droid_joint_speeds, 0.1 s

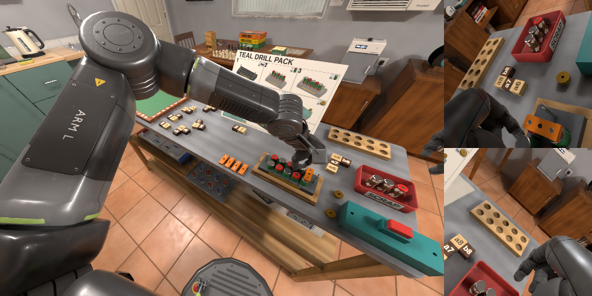R joints 97 72 -61 119 73 -94 53, 458 -335 151, 0 0 -100, 98 -17 0, 21, tips 15 21 124, 15 73 126, 7 43 74, -10 40 66, -21 39 60. L joints 124 9 -117 98 94 -33 34, 467 -110 34, 0 0 -100, -54 84 0, 8, tips 16 -31 124, 16 -62 125, 7 -45 62, -10 -43 56, -22 -42 51. Torso joints 212. Base. Head 18 40. Camera 134 24 417, 64 24 -73, 31 -95 -4

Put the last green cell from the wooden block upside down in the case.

[0.02, 0.00, 0.01, 0.00, 0.01, -0.02, 0.00, 0.78, 0.000, 0.000, 0.000, 0.000, 0.000, 0.000, 0.000, 0.000, 0.000, 0.000, 0.000, 0.000, 0.000, 0.000, 0.000, -0.10, 0.05, 0.09, 0.03, -0.15, -0.09, 0.06, 1.00, 0.000, 0.000, 0.000, 0.000, 0.000, 0.000, 0.000, 0.000, 0.000, 0.000, 0.000, 0.000, 0.000, 0.000, 0.000, -0.006, 0.000, 0.000, 0.00, 0.00, 0.00]
